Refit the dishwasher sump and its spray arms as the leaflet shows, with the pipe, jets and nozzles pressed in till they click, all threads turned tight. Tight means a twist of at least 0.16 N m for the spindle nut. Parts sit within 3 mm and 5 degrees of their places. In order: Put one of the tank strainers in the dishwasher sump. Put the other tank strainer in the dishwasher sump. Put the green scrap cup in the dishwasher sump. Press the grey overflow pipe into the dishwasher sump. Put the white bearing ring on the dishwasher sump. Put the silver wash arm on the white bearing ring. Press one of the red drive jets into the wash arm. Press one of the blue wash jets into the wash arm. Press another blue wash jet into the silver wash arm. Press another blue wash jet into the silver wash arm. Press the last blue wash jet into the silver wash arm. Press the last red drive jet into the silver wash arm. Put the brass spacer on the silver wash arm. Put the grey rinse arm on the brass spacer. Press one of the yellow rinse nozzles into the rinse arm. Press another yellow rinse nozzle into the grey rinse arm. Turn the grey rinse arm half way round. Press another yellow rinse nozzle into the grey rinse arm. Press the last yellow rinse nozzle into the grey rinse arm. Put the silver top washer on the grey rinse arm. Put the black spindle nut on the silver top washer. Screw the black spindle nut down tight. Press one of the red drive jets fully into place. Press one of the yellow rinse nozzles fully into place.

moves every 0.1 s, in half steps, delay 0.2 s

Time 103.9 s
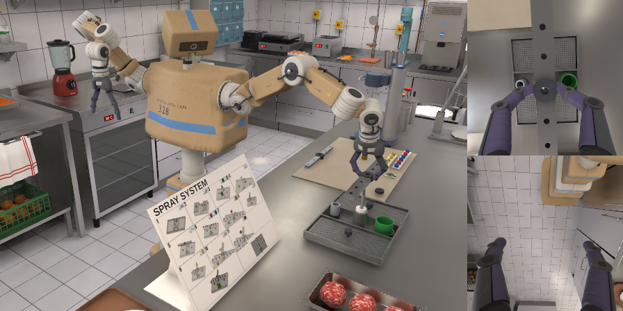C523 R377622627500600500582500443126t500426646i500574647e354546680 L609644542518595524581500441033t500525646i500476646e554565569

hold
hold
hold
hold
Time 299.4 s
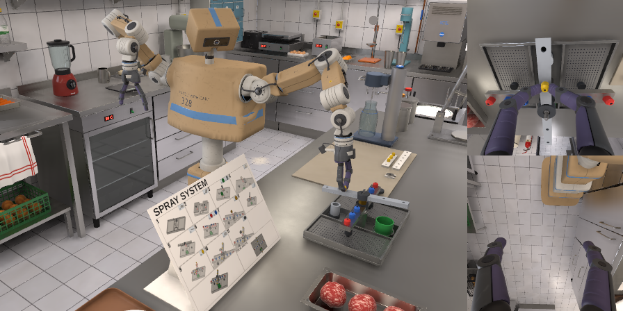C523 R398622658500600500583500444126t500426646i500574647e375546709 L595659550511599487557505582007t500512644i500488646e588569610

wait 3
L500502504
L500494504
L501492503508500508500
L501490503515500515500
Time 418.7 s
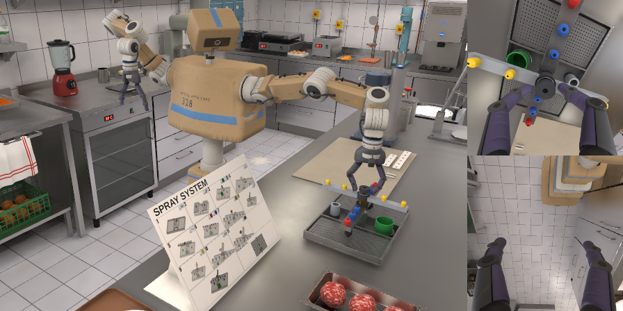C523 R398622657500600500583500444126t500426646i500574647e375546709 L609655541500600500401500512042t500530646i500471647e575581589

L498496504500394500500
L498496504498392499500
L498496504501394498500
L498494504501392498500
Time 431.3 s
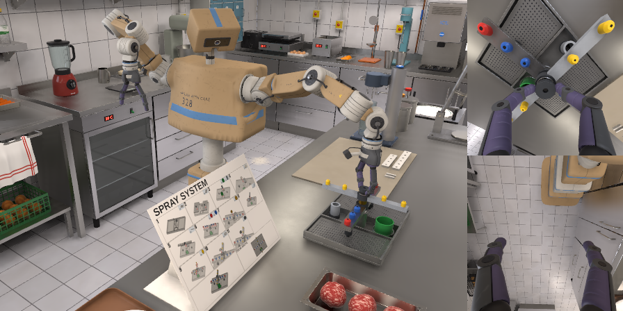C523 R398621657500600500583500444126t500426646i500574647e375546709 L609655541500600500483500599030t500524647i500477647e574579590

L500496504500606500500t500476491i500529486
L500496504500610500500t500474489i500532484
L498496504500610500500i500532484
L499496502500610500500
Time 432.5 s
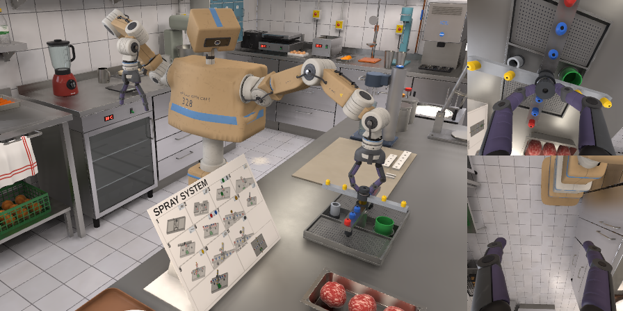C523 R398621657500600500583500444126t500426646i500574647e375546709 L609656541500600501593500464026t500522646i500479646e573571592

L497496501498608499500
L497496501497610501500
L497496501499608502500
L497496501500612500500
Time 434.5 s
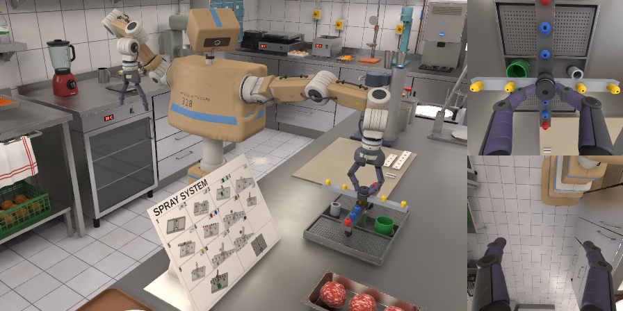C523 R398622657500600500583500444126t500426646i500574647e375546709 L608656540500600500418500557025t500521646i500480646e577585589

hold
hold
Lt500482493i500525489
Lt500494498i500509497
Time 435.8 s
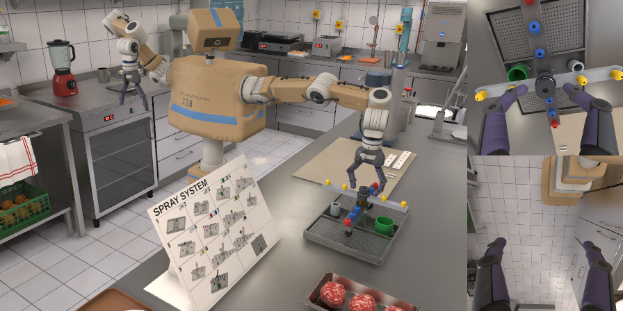C523 R398622657500600500583500444126t500426646i500574647e375546709 L609656541500600500426500568060t500538646i500462646e578586590

hold
L498494506
L498480506
L498462506
L496446509500490500500
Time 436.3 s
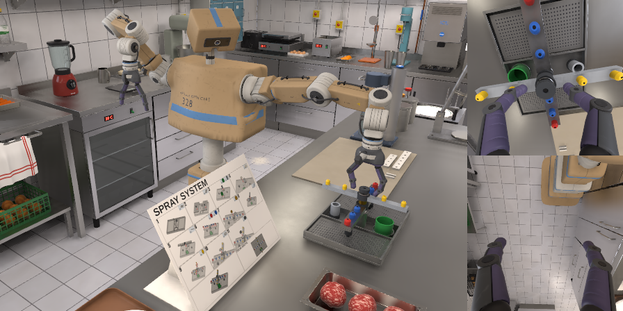C523 R398621657500600500583500444126t500426646i500574647e375546709 L609655540500600500426500568060t500539646i500462647e578586590

L492436514501476498500
L482436521501458498500e470436505
L478436526500446500500e456422507
L477434529500438500500e456424512
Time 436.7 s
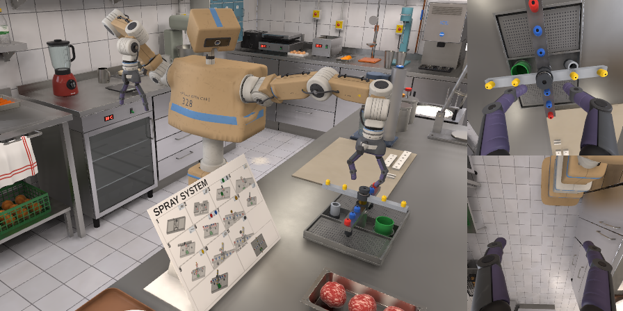C523 R399621657500600500583500444126t500426646i500574647e375546709 L608646541500600500421500561060t500538646i500462647e578580592

L477436529500438500500e467440516
L477440527502440501500
L480446526502444501500
L484456522502456501500
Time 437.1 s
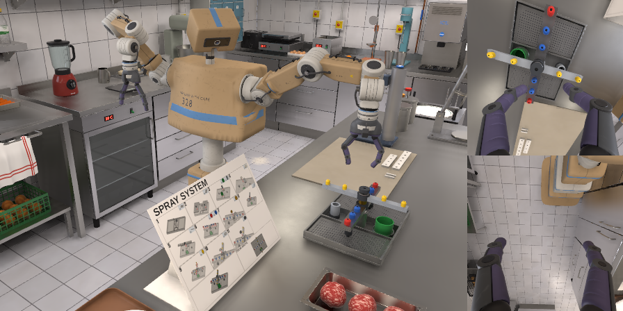C523 R398621657500600500583500444126t500426646i500574647e375546709 L603632546500600499403501523060t500538646i500462647e569564594

L489470515501472498500
L494484508500486500500
hold
hold
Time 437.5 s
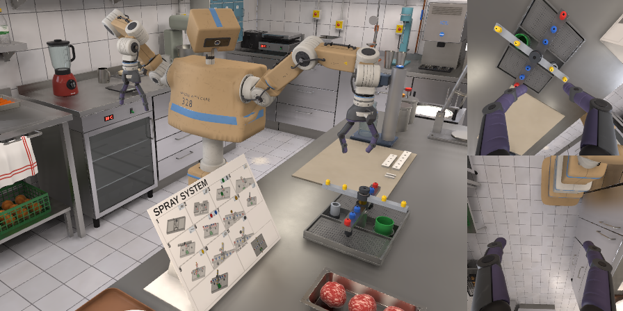C523 R398621657500600500583500444126t500426646i500574647e375546709 L600624550500600500400500491060t500538646i500462647e564556598

hold
hold
L503502508501490498500t500494500i500506500
L509508510501476498500t500488500i500512500
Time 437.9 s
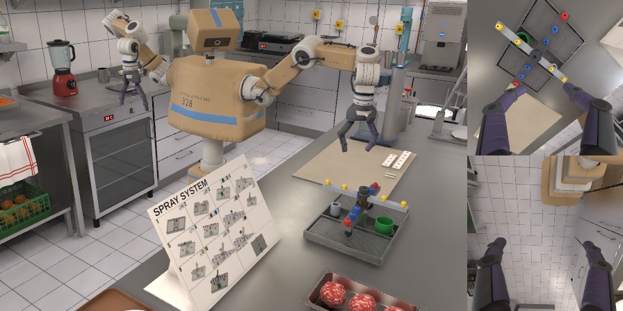C523 R399621657500600500583500444126t500426646i500574647e375546709 L600623550500600500401500489060t500538646i500462647e565556599

L515516515500460500500t500488500i500512500
L522522520500446500500t500499500i500502500
L527526524500436500500t500492498i500512497
L527530524500432500500t500496500i500504500
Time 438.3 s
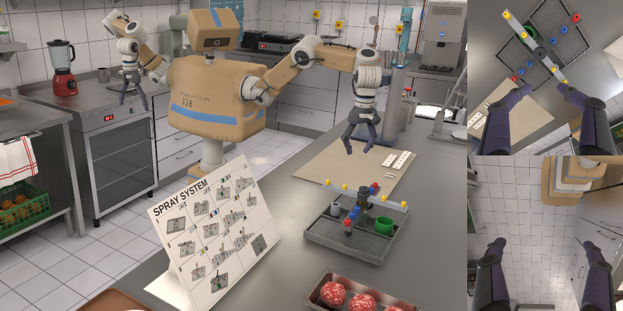C523 R398622657500600500583500444126t500426646i500574647e375546709 L603626552500600500405500468039t500527646i500472647e564556599

L527530524500430500500t500490498i500514497
L527530524499430497500t500501501i500499501
L527530524499430497500t500502501i500498501
L528530525501430498500t500503501
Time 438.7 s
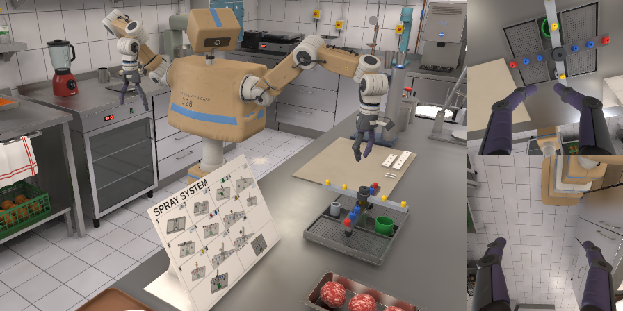C523 R398621657500600500583500444126t500426646i500574647e375546709 L609633556499600500433500426024t500521645i500481645e565556599

L528530525500430500500
L527530524500430500500
L527530524501430498500
L527530523501430498500
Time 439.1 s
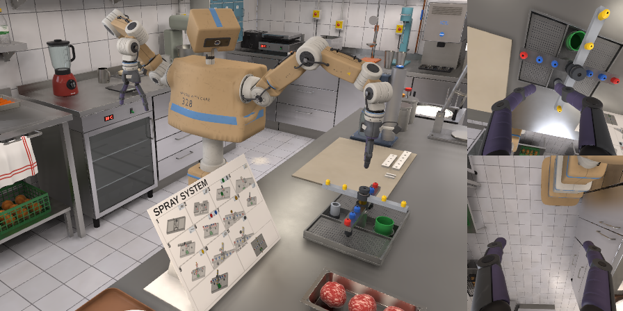C523 R398621657500600500583500444126t500426646i500574647e375546709 L615641561499600500479500402031t500524646i500477646e568557600

L527528523499430497500
L527530524501430498500
L528530525501430498500
L527530524500430500500
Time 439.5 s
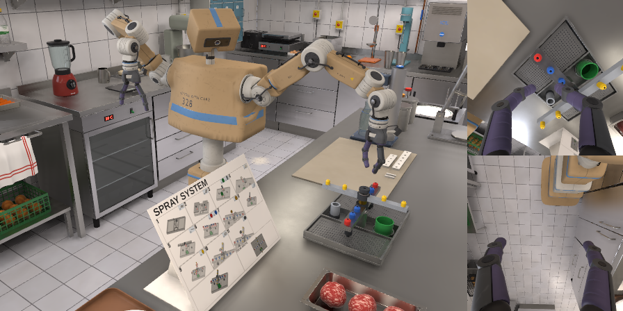C523 R398621657500600500583500444126t500426646i500574647e375546709 L621648565500600500530500405031t500524646i500477647e573559602

L526526522500436500500
L522524520501444498500
L517518516501458498500
L511510511499472497500
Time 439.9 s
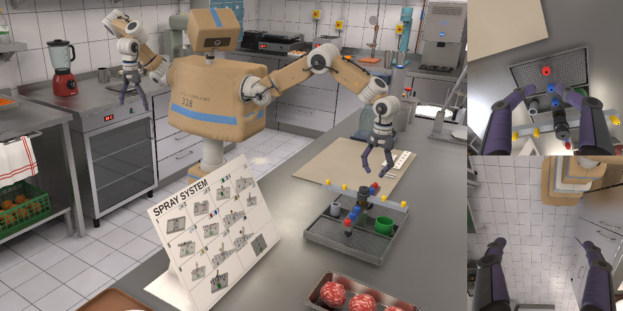C523 R399621657500600500583500444126t500426646i500574647e375546709 L627654569499600500571501430031t500524646i500477647e579563605

hold
L500498504500496500500
hold
hold
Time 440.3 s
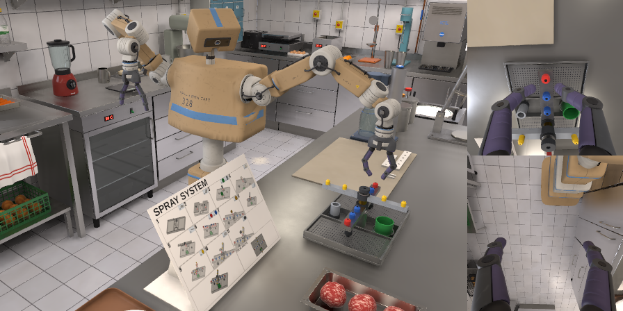C523 R398622657500600500583500444126t500426646i500574647e375546709 L629657571500600500583500444031t500524646i500477647e581564606

hold
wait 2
L500510504
L500522504498500499500
L500528504
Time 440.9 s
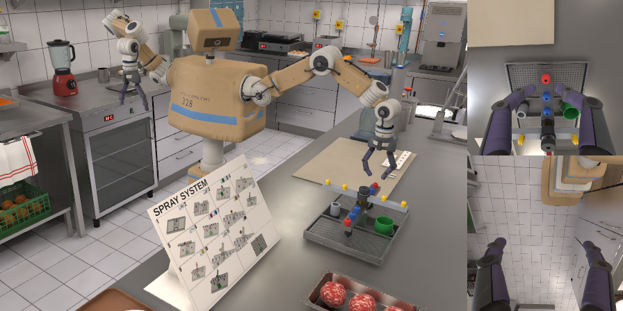C523 R398621657500600500583500444126t500426646i500574647e375546709 L629657571500600500583500444031t500524646i500477647e581564606

L501524503
L500522504
L500516504
L498508504
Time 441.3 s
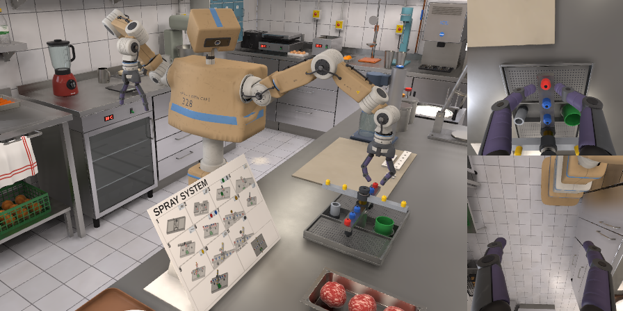C523 R398621657500600500583500444126t500426646i500574647e375546709 L629663571500600500583500444031t500524646i500477647e583567605

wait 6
L499496502
hold
L501498503
hold
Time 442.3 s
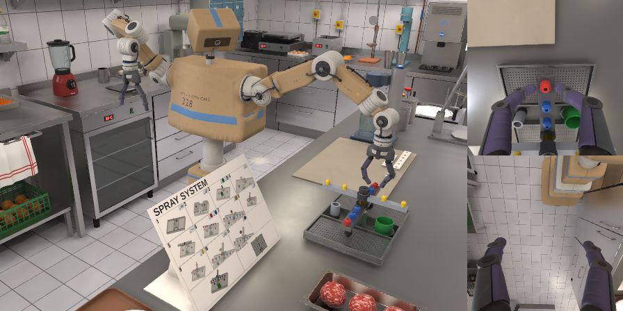C523 R398621657500600500583500444126t500426646i500574647e375546709 L629665571500600500583500444031t500524646i500477647e583568605

Lt500495500i500505500
hold
Lt500495500i500505500
Lt500495500i500505500
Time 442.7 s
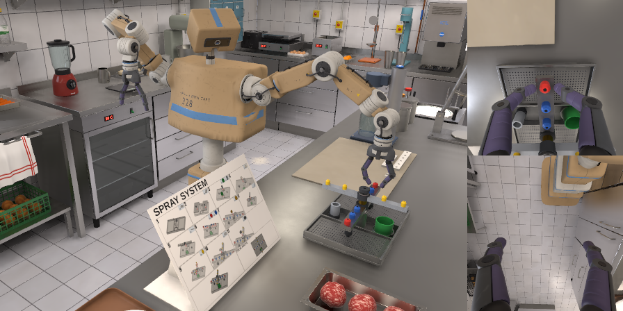C523 R398621657500600500583500444126t500426646i500574647e375546709 L629666571500600500583500444027t500522646i500479647e583569604

Lt500495500i500505500
Lt500495500i500505500
Lt500499499i500502499
Lt500495498i500509497
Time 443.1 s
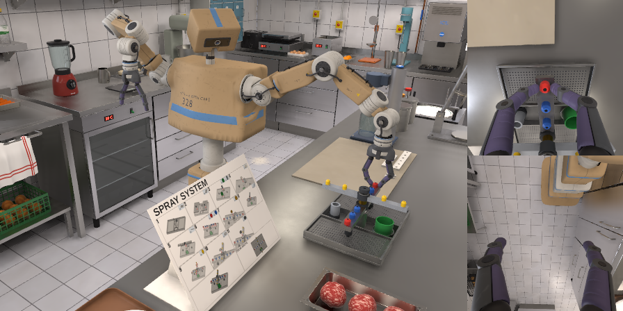C523 R398621657500600500583500444126t500426646i500574647e375546709 L629666571500600500583500444016t500516646i500484647e583569604

Lt500490495i500516493
Lt500487495i500519492
hold
Lt500487495
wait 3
L502496501501504498500
L503498499
L502498501498504499500
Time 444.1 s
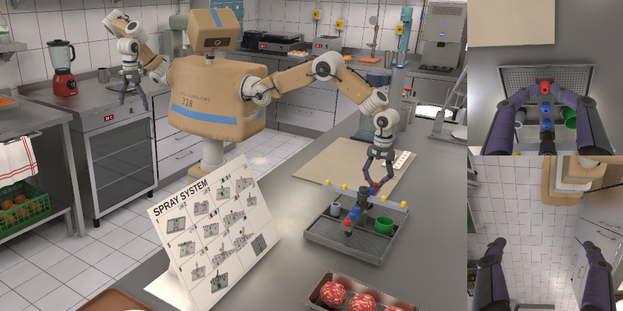C523 R398621657500600500583500444126t500426646i500574647e375546709 L629666571500600500583500444013t500515646i500485646e583569604

hold
L499496502500500500500
hold
hold
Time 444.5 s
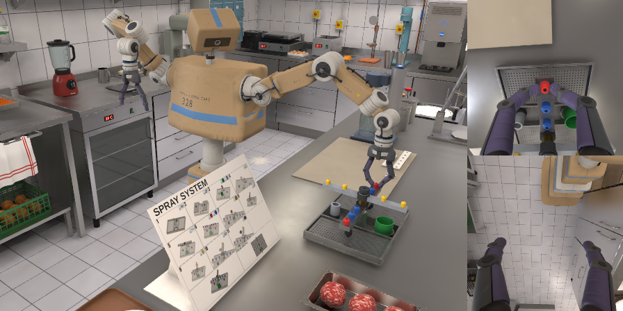C523 R398621657500600500583500444126t500426646i500574647e375546709 L630666570501600499581499442013t500515646i500485646e583569604

hold
Lt500494498i500510497
Lt500499500i500501500
Lt500502500i500498500
Lt500504500i500496500
Lt500508500i500493500
Lt500508500i500493500
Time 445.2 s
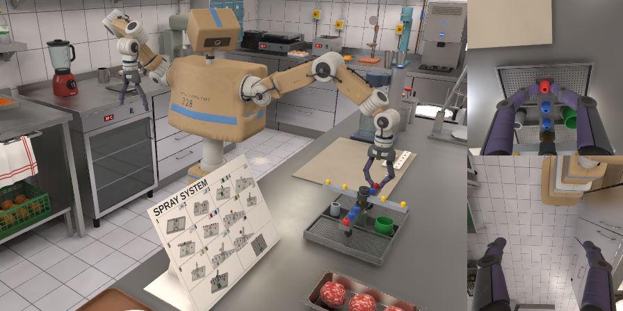C523 R398622657500600500583500444126t500426646i500574647e375546709 L630666570501600500582499442017t500517646i500483647e583569604

Lt500505500i500495500
Lt500501500i500498500
hold
hold
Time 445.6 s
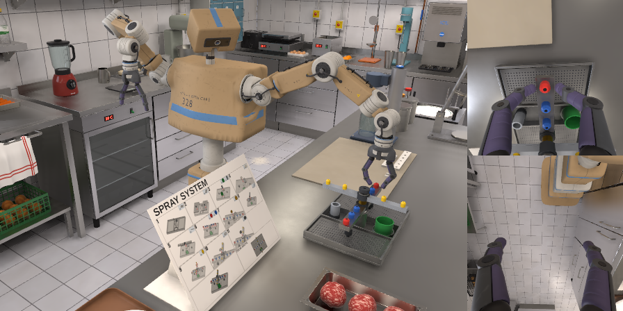C523 R398622657500600500583500444126t500426646i500574647e375546709 L630666570501600500582499442031t500524646i500477647e583569604

L500488504
L500476504
L498460504
L498448504
L498450504
L499460502
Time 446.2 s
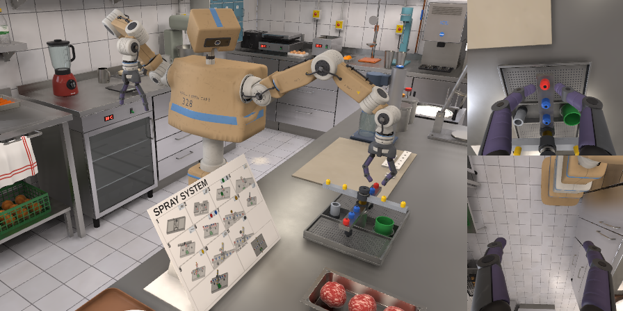C523 R398621657500600500583500444126t500426646i500574647e375546709 L630662570501600500581499442031t500524646i500477647e582567605

L501474503
L501486503
hold
hold
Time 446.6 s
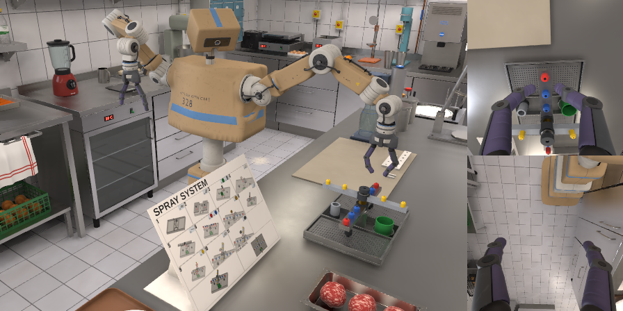C523 R398622657500600500583500444126t500426646i500574647e375546709 L630654570501600500582499442031t500524646i500477647e581563606

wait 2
L492476508500502500500t500512500i500488500
L486454513500504500500t500515500i500485500
L475426522500506500500i500487500
L469410526499506502500
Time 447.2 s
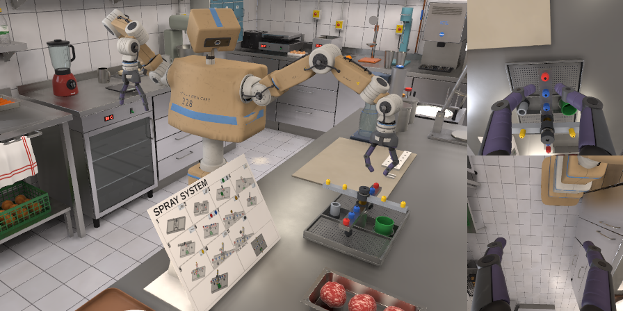C523 R399622657500600500583500444126t500426646i500574647e375546709 L630652571501600500581500442035t500526646i500475647e580562607

L466400529499508502500
L469404528499508502500
L477426523e466470514
L485450515502504501500e477492488
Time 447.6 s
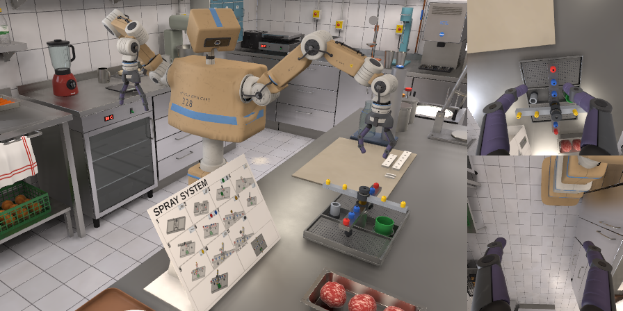C523 R398622657500600500583500444126t500426646i500574647e375546709 L624635575501600499578499438060t500539646i500462647e573550613

L492472509e489504480
hold
hold
hold
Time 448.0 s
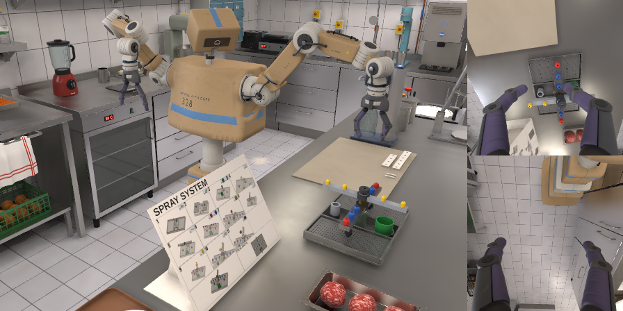C523 R398622657500600500583500444126t500426646i500574647e375546708 L620623578501600500576499435060t500539646i500462647e566546613

hold
hold
hold
L494512493500488500500t500490500i500510500
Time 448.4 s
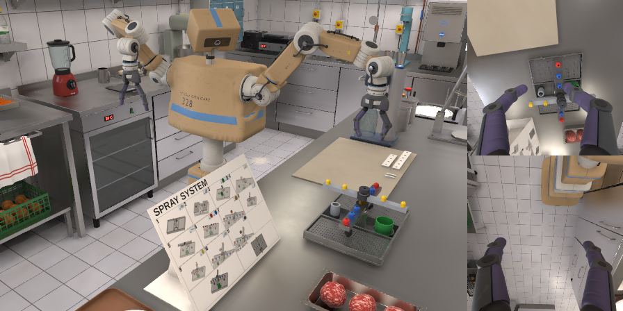C523 R398621657500600500583500444126t500426646i500574647e375546709 L620623578500600500576499435060t500539646i500462647e567547613

L486530481500476500500t500488500i500512500
L477552468500462500500t500488500i500512500
L472566460498450499500t500497499i500504499
L466564457498442499500t500488497i500517495
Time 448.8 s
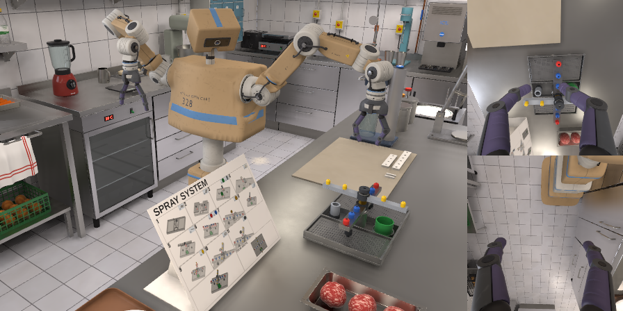C523 R398621657500600500583500444126t500426646i500574647e375546709 L618628575500600500583500445043t500529646i500470647e567547611

L461552464500440500500t500497499i500505499
L456536475500440500500t500487497i500518495
L453520482498442499500t500503501i500497502
L449506487498440499500t500493498i500510497
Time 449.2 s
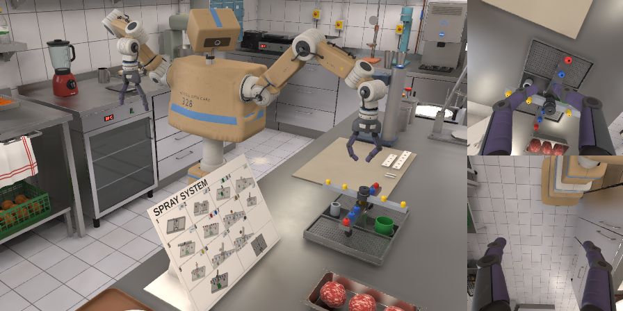C523 R398622657500600500583500444126t500426646i500574647e375546709 L611641566500600500599500483023t500521644i500482645e565551605

L446500488500440500500t500505502i500492503
L447496491500440500500e501484522
L447496492499442502500e517488531
L446496494499440502500t500502501e515492526
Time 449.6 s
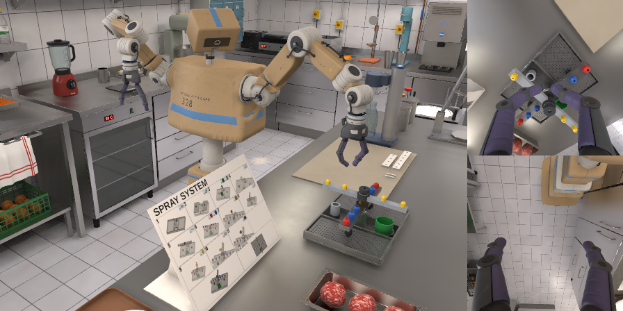C523 R398622657500600500583500444126t500426646i500574647e375546709 L600643563501600500596499527018t500519644i500485645e562549606

L448496495500440500500e507496514
L449498493500444500500e513500510
L453504493500450500500e522508505
L469518496500464500500e527518498
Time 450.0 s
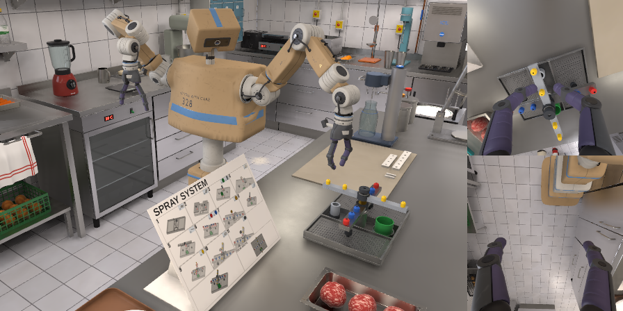C523 R398621657500600500583500444126t500426646i500574647e375546709 L589643561501600500576500565027t500522646i500479646e564546611

L484528502500482500500e527524492
L494520504500494500500e518516493
hold
L498496504500500500500
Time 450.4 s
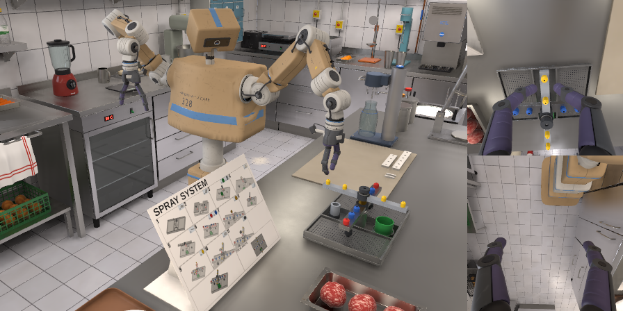C523 R398622657500600500583500444126t500426646i500574647e375546709 L583648560501600500560500580027t500522646i500479646e569549612

hold
L499496502
hold
hold
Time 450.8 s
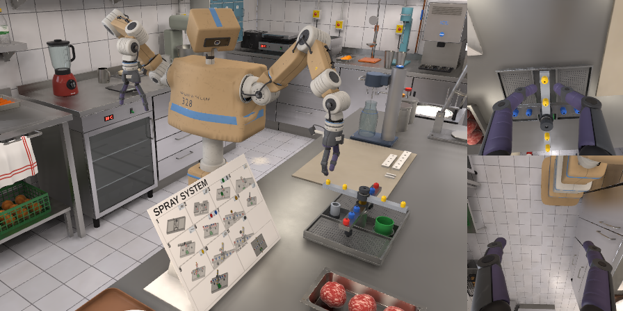C523 R398622657500600500583500444126t500426646i500574647e375546709 L583648560501600500559500580027t500522646i500479646e570549612

hold
hold
L501510503e513514495
L502524501e523524492
L501530503
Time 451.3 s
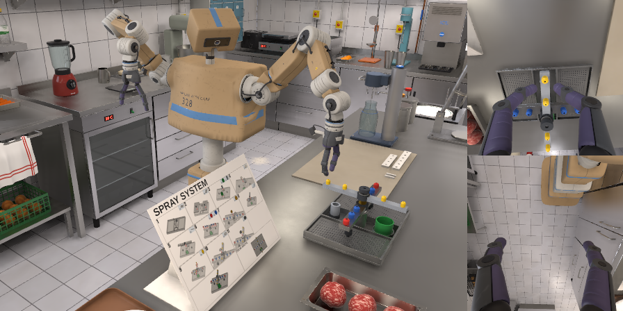C523 R398622657500600500583500444126t500426646i500574647e375546709 L583648560501600500560500580027t500522646i500479646e570550612

L501526503
L498522504
L498518504
L498510504
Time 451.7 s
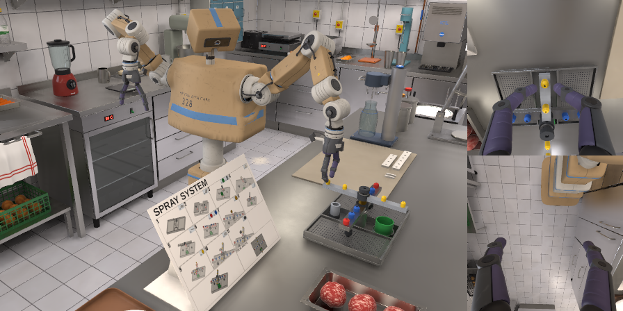C523 R399621657500600500583500444126t500426646i500574647e375546709 L584655559500600500560500580027t500522646i500479646e574554610

hold
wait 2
Lt500495500i500504500
hold
Lt500495500i500504500
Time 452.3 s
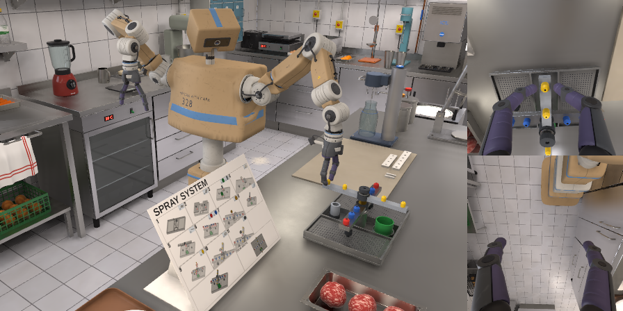C523 R398621657500600500583500444126t500426646i500574647e375546709 L584657560500600500560500580027t500522646i500479646e575555609

Lt500495500i500505500
Lt500495500
Lt500495500i500505500
Lt500499500i500501500
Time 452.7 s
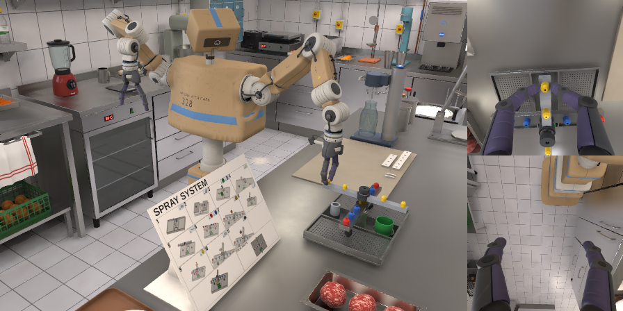C523 R398621657500600500583500444126t500426646i500574647e375546709 L584657560500600500560500580016t500516646i500483646e575555609

Lt500496498i500508497
Lt500491495i500515493
Lt500487494i500519491
hold
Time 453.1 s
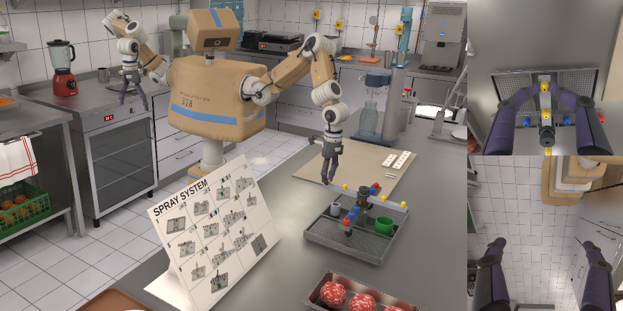C523 R398621657500600500583500444126t500426646i500574647e375546709 L584657560500600500560500580011t500513646i500486646e575555609

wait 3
L499496502499500502500
L498496499499496502500
L499498497
L498498499
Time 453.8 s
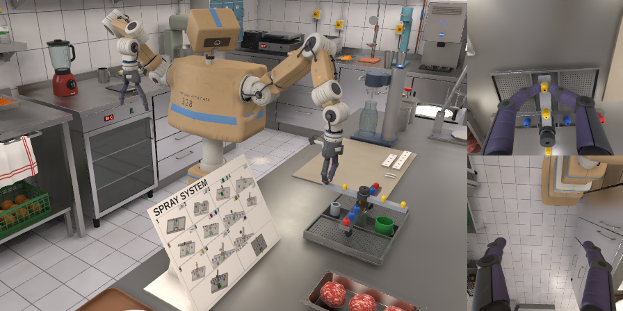C523 R398621657500600500583500444126t500426646i500574647e375546709 L583657559500600500559500581010t500513645i500487646e575555609

hold
hold
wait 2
Lt500494498i500509497
Lt500501500i500501500
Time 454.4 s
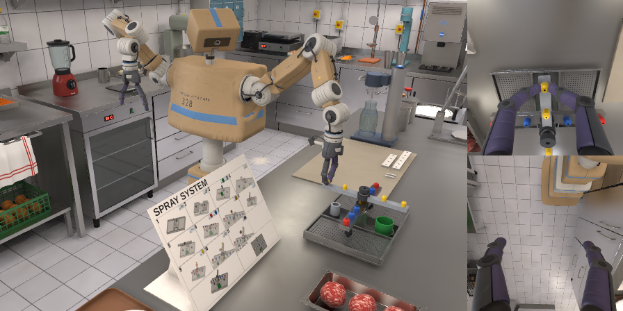C523 R398621657500600500583500444126t500426646i500574647e375546709 L583657559500600500558500581010t500513646i500486646e575556609

Lt500502500i500498500
Lt500504500i500496500
Lt500507500i500493500
Lt500507500i500493500
Li500496500
hold
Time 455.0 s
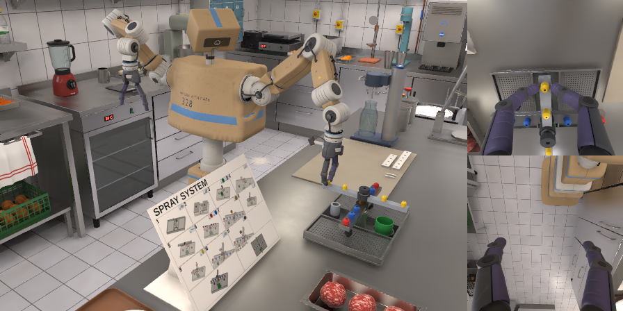C523 R398621657500600500583500444126t500426646i500574647e375546709 L583657559500600500558500581021t500519646i500481646e575556609

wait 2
L500488504
L500474504
L498460504
L497448501e495486513
